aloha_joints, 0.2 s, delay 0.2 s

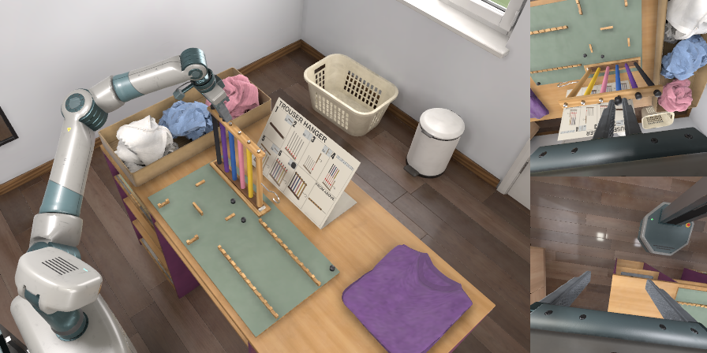R joints 31 108 -8 125 -63 99 -149, 331 -505 312, 0 0 -100, 0 100 0, 128. L joints 121 47 -103 76 99 -88 28, 727 400 383, 33 -1 -94, 0 100 -1, 17. Torso joints 657. Base. Camera 143 -552 1442, 39 49 -78, 79 -62 0
[2.117, 0.823, -1.791, 1.325, 1.734, -1.535, 0.483, 0.13, 0.539, 1.893, -0.146, 2.176, -1.103, 1.736, -2.608, 1.00, 0.657, 0.000, 0.000, 0.000]

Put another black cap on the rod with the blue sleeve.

[2.072, 0.803, -1.788, 1.289, 1.707, -1.497, 0.469, 0.00, 0.546, 1.893, -0.152, 2.176, -1.102, 1.737, -2.609, 1.00, 0.657, 0.000, 0.000, 0.000]
